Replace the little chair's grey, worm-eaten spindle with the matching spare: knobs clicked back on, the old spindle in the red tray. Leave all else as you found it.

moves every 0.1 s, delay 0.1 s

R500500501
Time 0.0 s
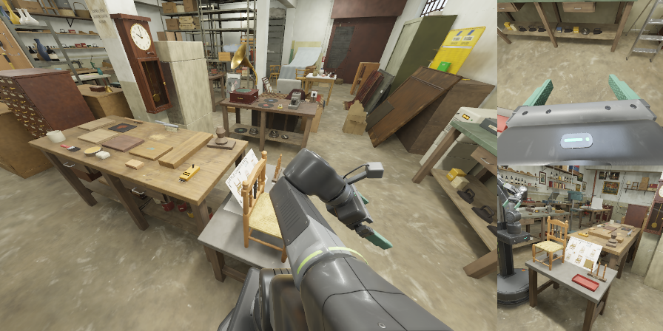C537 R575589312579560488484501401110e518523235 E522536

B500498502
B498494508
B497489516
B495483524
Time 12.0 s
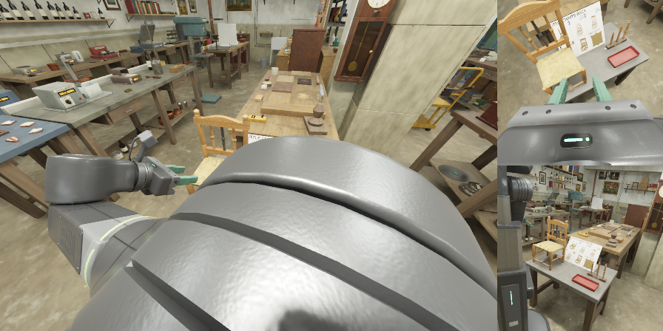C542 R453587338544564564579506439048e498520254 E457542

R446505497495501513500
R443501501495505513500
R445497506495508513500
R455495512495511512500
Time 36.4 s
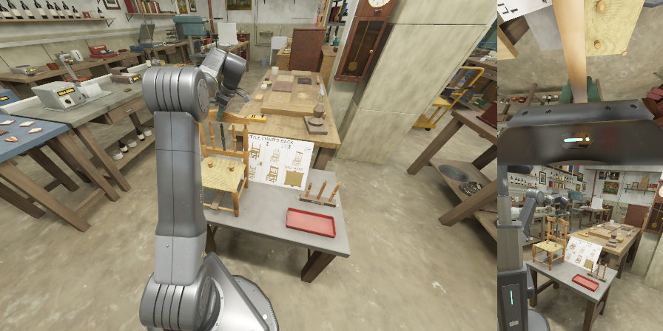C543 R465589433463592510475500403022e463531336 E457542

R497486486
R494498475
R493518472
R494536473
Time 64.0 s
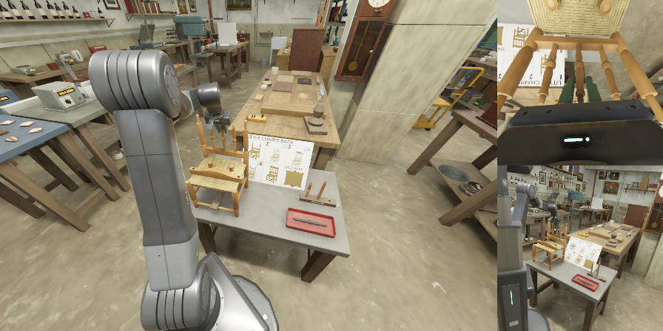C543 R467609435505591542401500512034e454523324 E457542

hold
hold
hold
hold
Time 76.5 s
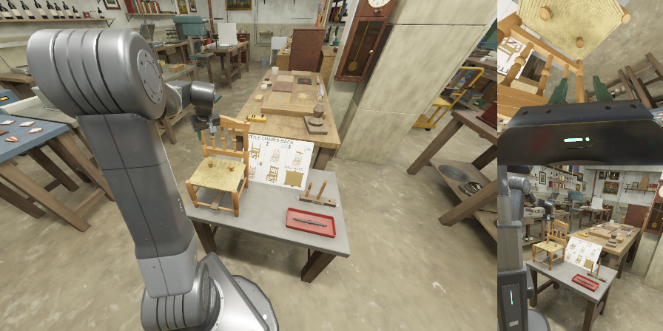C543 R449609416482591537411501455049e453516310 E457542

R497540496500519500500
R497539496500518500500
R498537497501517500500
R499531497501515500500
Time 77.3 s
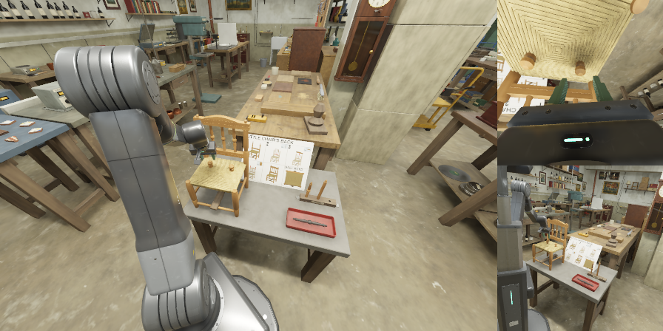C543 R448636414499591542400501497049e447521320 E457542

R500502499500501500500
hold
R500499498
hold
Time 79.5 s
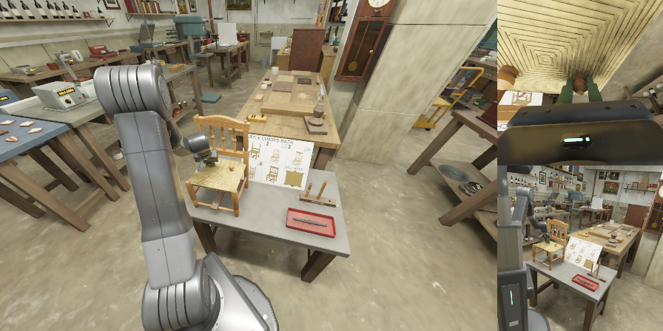C543 R448651420499591542400500499025e445529334 E457542

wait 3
R500483499
R499465498
R496452495
R493448494
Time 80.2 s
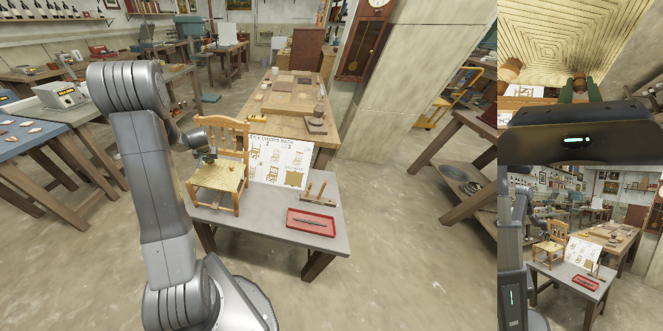C543 R447644420499591542400500499025e446526329 E457542

R491446497
R490445501
R490446507
R491447512
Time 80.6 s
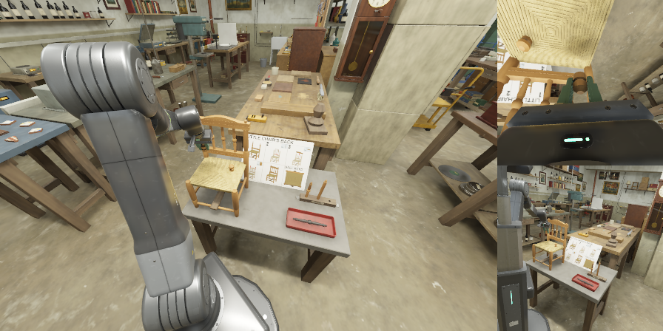C543 R443617420499591542400500499025e447518314 E457542

R491449517
R491450520
R492454524
R494459526
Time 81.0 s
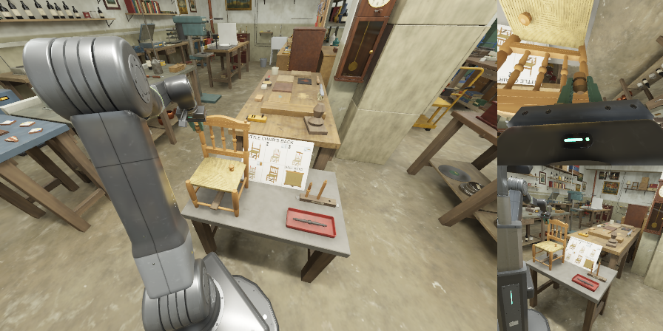C543 R440598427499591542400500499025e447518314 E457542

R496469527
R498478524
R499487517
R500492510
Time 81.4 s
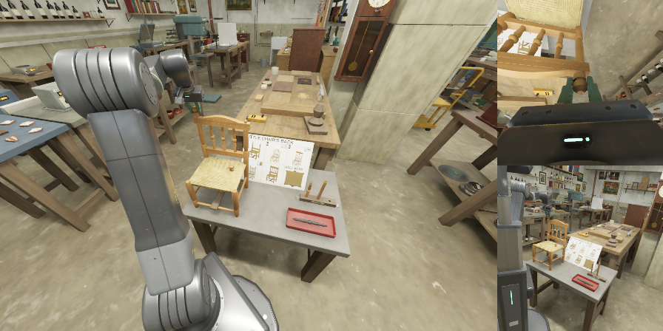C543 R438584439499591542400500499025e445522322 E457542

R500496504
R500498501
hold
hold
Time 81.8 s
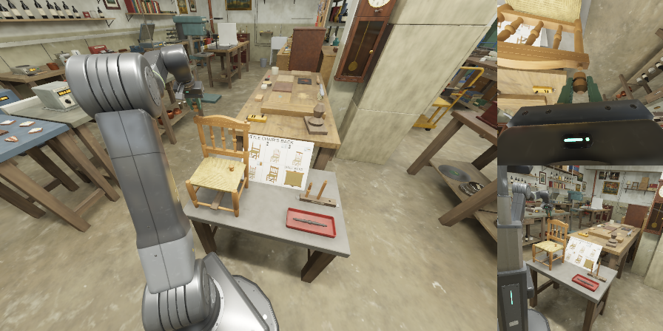C543 R438582442499591542400500499025e445524325 E457542

hold
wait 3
R499506499
R499513500
R499514500
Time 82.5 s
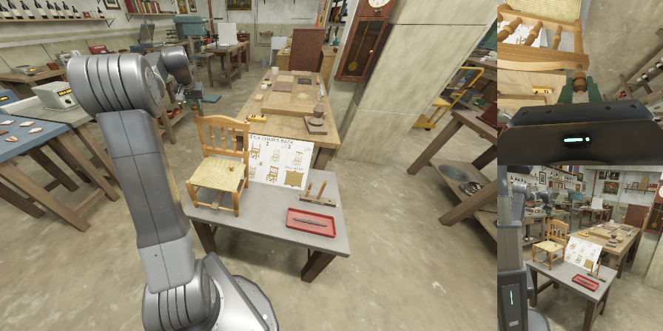C543 R438584442499591542400500499025e445524325 E457542

R500512499
R500510498
R500512498
R500511499
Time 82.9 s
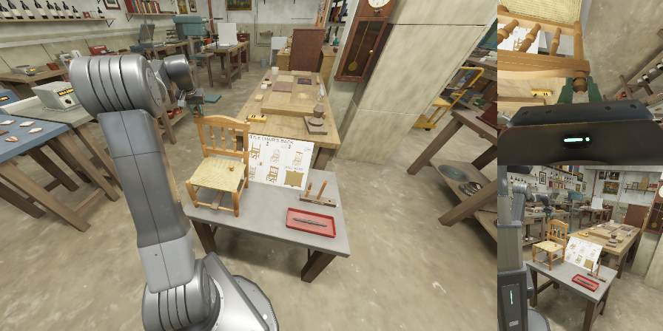C543 R438590442499591542400500499025e444525326 E457542

R500512498
R500513498
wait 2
R500504499
R500497499
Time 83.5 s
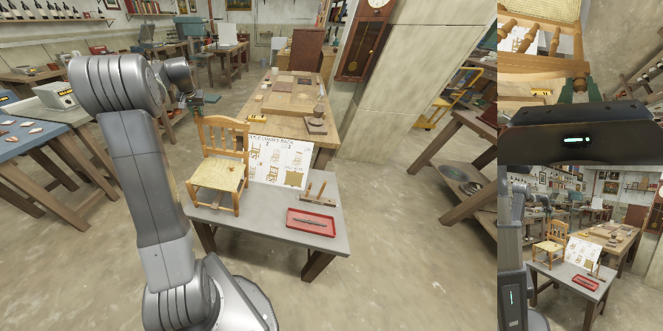C542 R438590443499590544400500499025e444524326 E457542

R500496498
hold
R500495499
hold
R500495499501500500523
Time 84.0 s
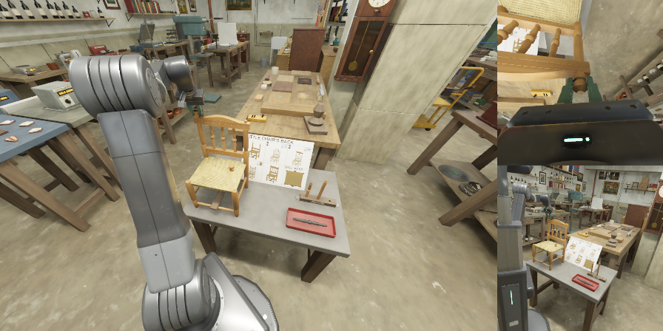C543 R438590442499591542400500499025e444525326 E457542

hold
hold
hold
R500500498
hold
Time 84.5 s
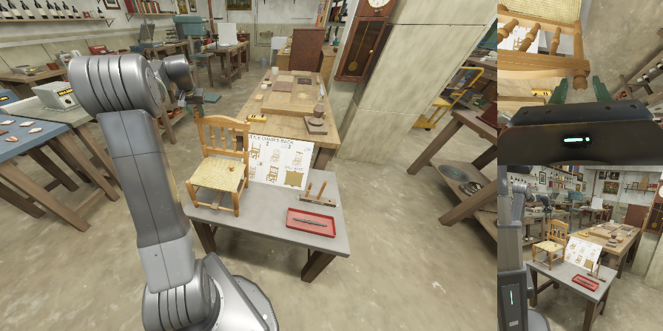C543 R438589442499591543400500499048e444524326 E457542

hold
hold
R500485492
R502475484
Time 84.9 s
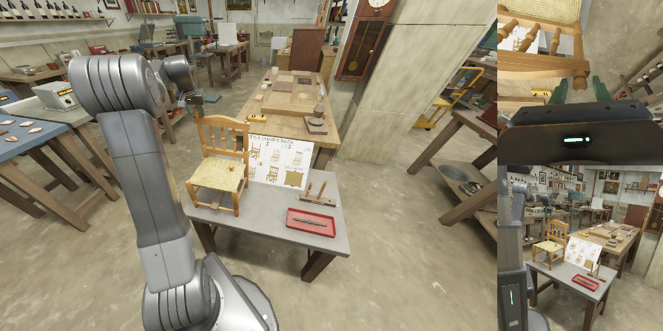C543 R438587441500591542400500499048e445524324 E457542

R510487473
R518509467
R522525467499500500500
R524534470
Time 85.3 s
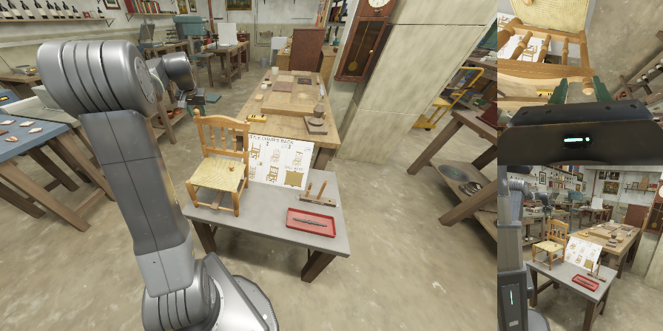C543 R444589429499591542400500499048e449518314 E457542

R525539473
R525539475
R526539477
R527539478
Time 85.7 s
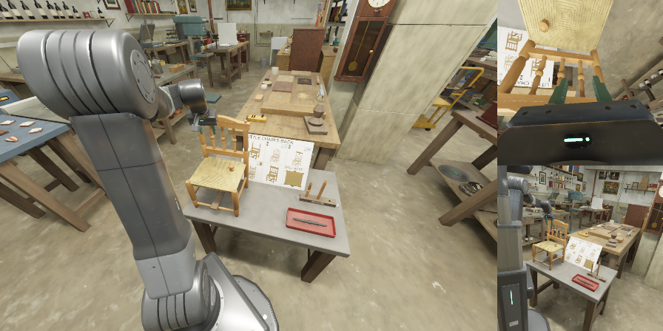C543 R455606418499591542400500499048e452516309 E457542

R527540480
R527540482
R527539484
R526537486
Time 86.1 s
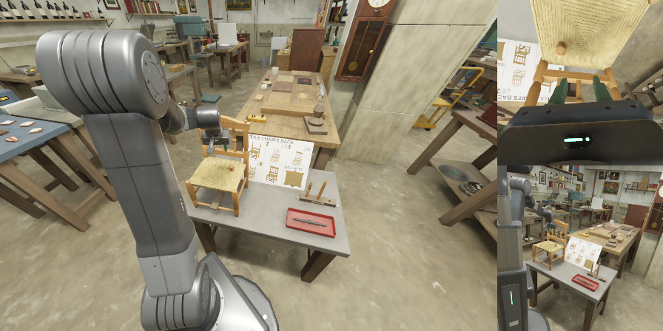C543 R466622411499591542400499499048e455516310 E457542

R522531488
R518524491
R512515494
R507509496
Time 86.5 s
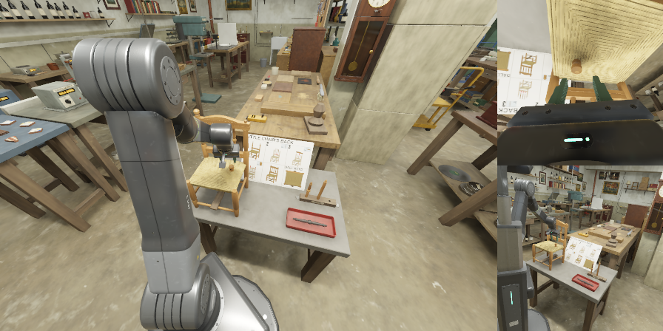C543 R475635407499591542400499499048e458518316 E457542

R503504497
R501501498
R500500499
hold
hold
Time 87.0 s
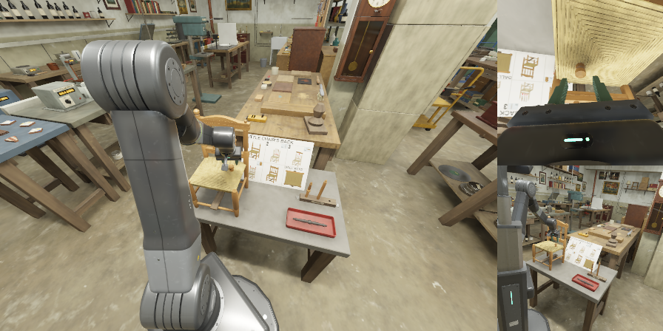C543 R477637406499591542400500499048e459519317 E457542

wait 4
R499500499
hold
hold
hold
R499508503
R499517507499500499500
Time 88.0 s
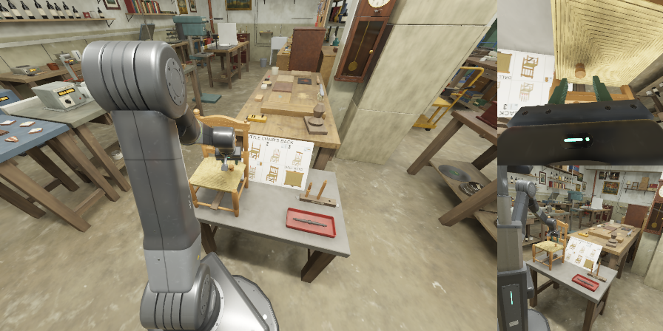C543 R476637406499591542400500499048e459519318 E457542

R499522509
R499522510
R500520509
R500516506
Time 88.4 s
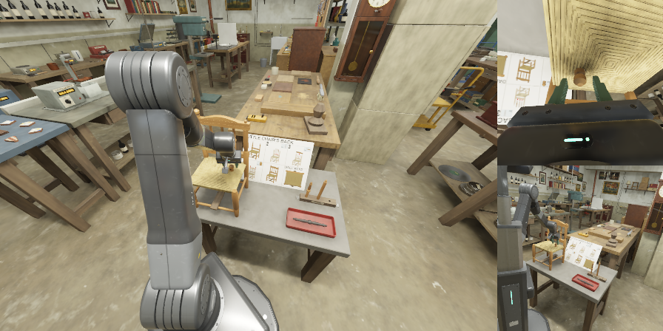C543 R476648411500591541400500499048e459525329 E457542

R499509502
R499502500
hold
R500499499500500500460
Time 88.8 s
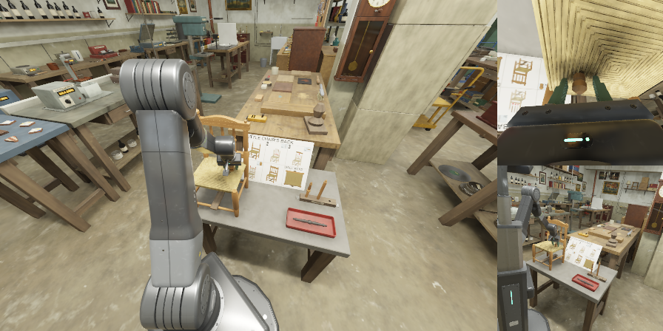C543 R476651412500591541400501499048e459527331 E457542

R500499499500500500460
R500499499500500500460
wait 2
R500499499500500500471
hold
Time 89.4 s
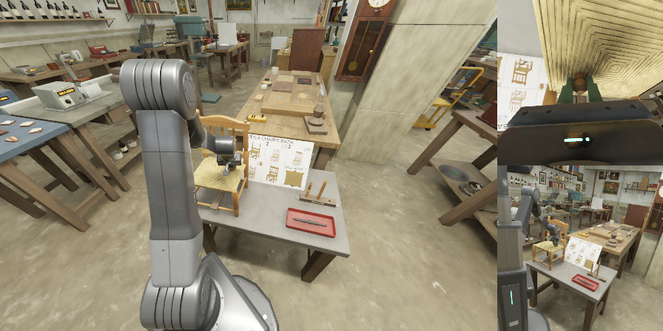C543 R476651412500591541400500499025e459527331 E457542

hold
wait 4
R500483498
R500466497
R502453494
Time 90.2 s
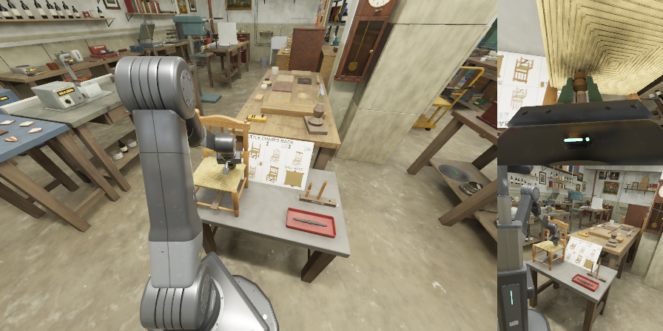C543 R476646412500591541400500499025e459525329 E457542

R504448492
R507445494
R509445497
R511446502
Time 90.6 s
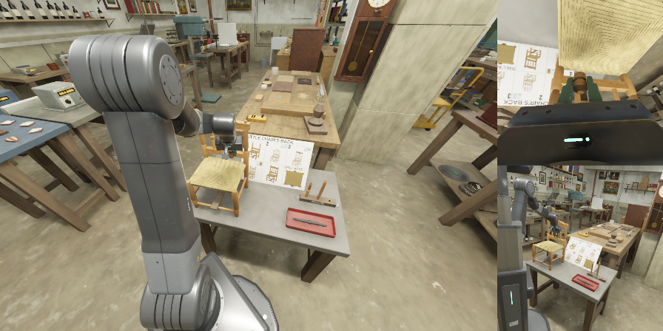C543 R479620410500591541400500499025e459516310 E457542

R514447507
R515449511
R516450514
R517454517
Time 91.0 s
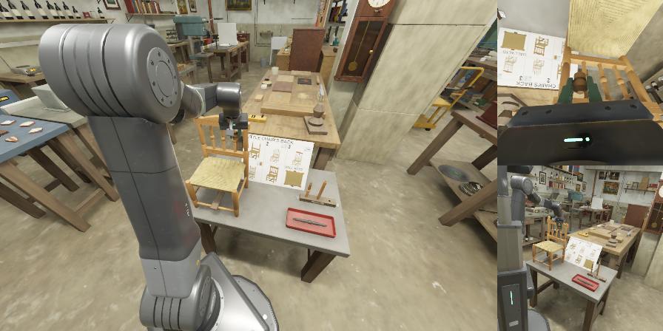C543 R485600414500591541400500499025e460515306 E457542

R518460521
R517469522
R514478520500500500500
R509487514
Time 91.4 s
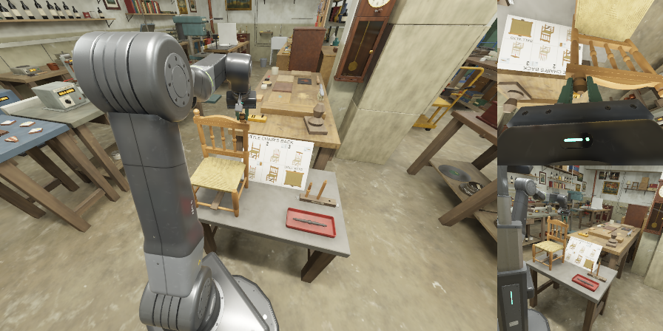C543 R493584423500592540400500499025e463517311 E457542

R504493509
R502496504
R501499501
R500499500
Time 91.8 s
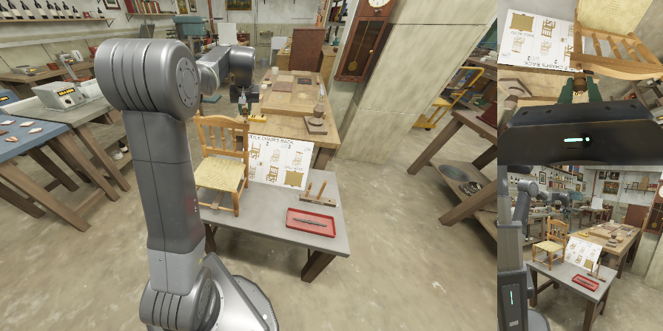C543 R495582426500592540400500499025e464519315 E457542

hold
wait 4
R500506498
R501513498501501500500
R501514499
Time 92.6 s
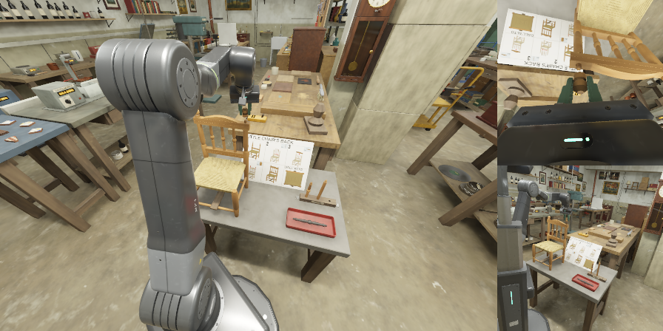C543 R495583427500592540400500499025e464519316 E457542

R500512499
R499511499
R499510499
R500510498
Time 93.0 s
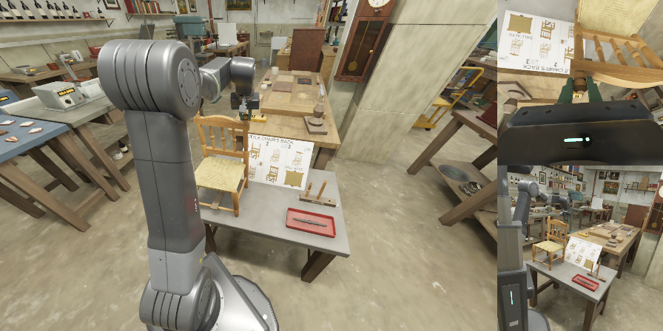C543 R495589427500591541400500500025e465519316 E457542

R500512498
hold
R499512499
hold
hold
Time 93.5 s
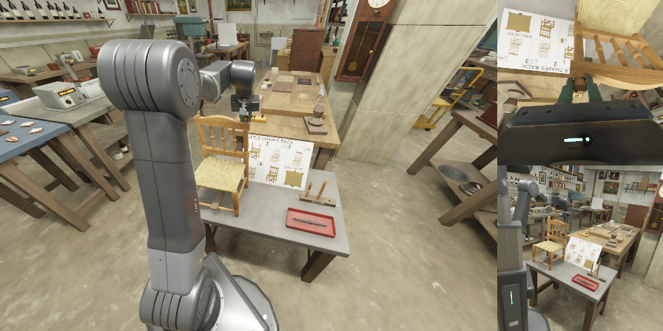C542 R496590427500590543400500500025e465519317 E457542

R500504499
R500498499
R500496499
hold
hold
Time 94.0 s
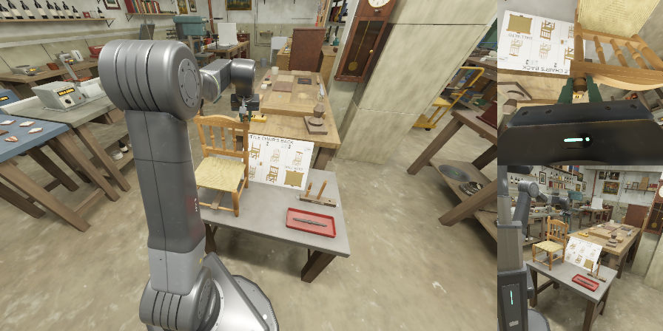C543 R495589427500591541400500500025e465519316 E457542

R499496498500500500523
hold
hold
R500498498
hold
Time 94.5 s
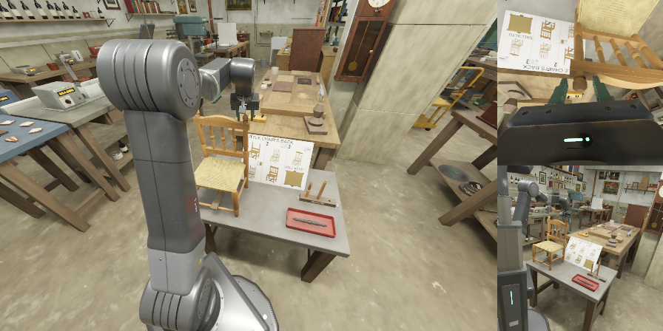C543 R495589427500591541400500500048e465519316 E457542

hold
hold
hold
R499486493
R499473486
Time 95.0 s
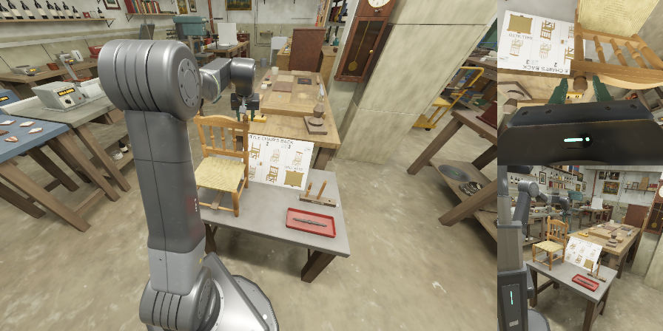C543 R495588426500591541400500500048e465519316 E457542

R499464477
R498462472500500500522
R496464469
R496469470
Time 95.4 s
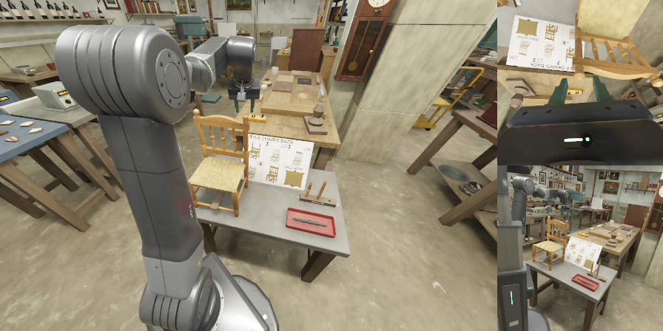C543 R495573416500591541400500500048e463515306 E457542

R496475474
R497481479
R497488486
R498493492
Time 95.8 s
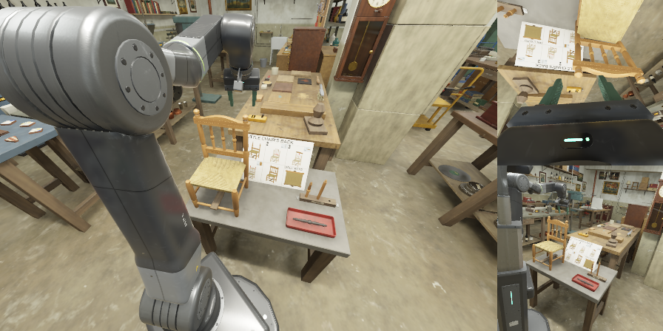C543 R493563406500591541400500500070e461512295 E457542

R499496496
hold
hold
hold
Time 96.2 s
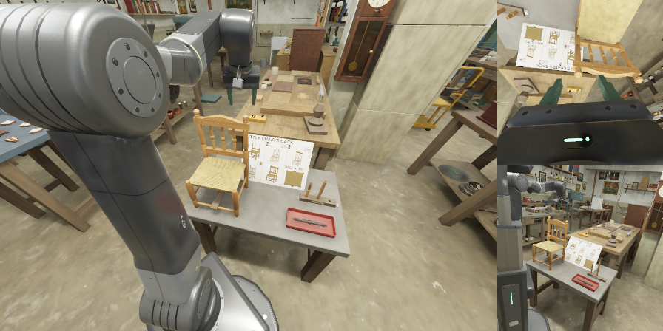C543 R493561405500591541400500500070e461512294 E457542

hold
hold
hold
hold
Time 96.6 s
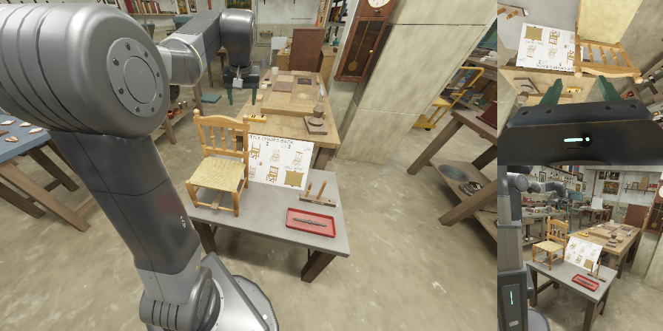C543 R493561405500591541400500500070e461512294 E457542

hold
hold
hold
hold
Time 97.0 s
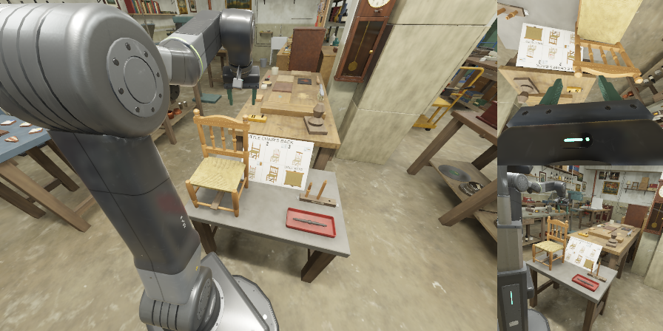C543 R493561405500591541400500500070e461512294 E457542

done
